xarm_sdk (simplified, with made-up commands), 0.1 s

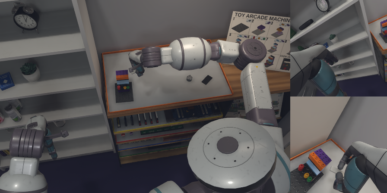R 805 -27 130, 4 0 -100, 100 -5 4, 1, tips 24 42 134, 27 72 136, 9 55 79. L 561 472 274, 0 0 -100, -100 0 0, 119, tips 21 14 152, 30 -130 154, 6 -130 154. Camera 28 340 1183, 49 -26 -83, -47 -88 0
right.set_servo_cartesian([805.3, -27.4, 130.3, 177.8, 0.0, 87.2])
right.set_gripper_position(8)
right.move_thumb(24.2, 42.0, 133.8)
right.move_index(27.0, 72.1, 135.9)
right.move_middle(8.6, 55.0, 79.4)
left.set_servo_cartesian([561.3, 472.2, 273.5, 179.8, 0.1, -90.0])
left.set_gripper_position(850)
left.move_thumb(21.4, 13.5, 151.9)
left.move_index(29.9, -129.6, 153.6)
left.move_middle(5.8, -130.1, 154.5)

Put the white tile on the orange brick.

right.set_servo_cartesian([809.6, 10.4, 142.3, 177.3, 0.2, 77.7])
right.set_gripper_position(0)
right.move_thumb(25.3, 47.6, 130.4)
right.move_index(27.9, 66.7, 133.3)
right.move_middle(8.7, 55.1, 79.4)
left.set_servo_cartesian([561.2, 472.7, 274.4, 180.0, 0.0, -90.0])
